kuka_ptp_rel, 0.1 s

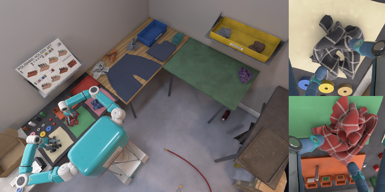R joints 88 26 -68 82 83 -86 28, 506 -9 934, 13 11 -99, 71 68 17, 52, tips 0 -33 123, 93 0 111, 0 33 123, -94 0 111. L joints 64 67 -52 108 -92 97 -157, 444 305 921, -1 1 -100, -86 51 1, 51, tips 0 32 123, 95 0 110, 0 -32 123, -95 0 110. Torso joints 393. Base. Camera -482 -119 2350, 34 -30 -89, -77 -63 -8

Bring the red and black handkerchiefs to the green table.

R: PTP_REL {A1 -0.38, A2 -1.56, A3 -0.47, A4 -2.95, A5 -0.63, A6 0.93, A7 -1.52}
L: PTP_REL {A1 -0.52, A2 -0.67, A3 -0.54, A4 -0.72, A5 -0.96, A6 -0.71, A7 -0.36}
L: GRIP(52.2)
